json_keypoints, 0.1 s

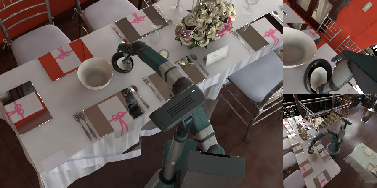R 577 484 141, 0 0 -100, 75 66 0, 63, tips 16 -3 124, 16 107 123, 7 43 74. Camera -721 308 1999, 50 2 -86, 12 -99 4
{"arm": {"points": [576.5, 483.0, 261.5, 545.6, 456.2, 141.3, 607.5, 511.1, 141.6], "thumb": [16.4, -2.8, 123.9], "index": [15.5, 106.8, 123.2], "middle": [6.5, 43.1, 73.7]}}

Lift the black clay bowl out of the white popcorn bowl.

{"arm": {"points": [605.8, 435.1, 256.3, 572.2, 408.4, 136.2, 640.5, 461.0, 136.3], "thumb": [15.4, -6.8, 124.9], "index": [15.5, 105.8, 124.2], "middle": [6.5, 43.5, 73.5]}}
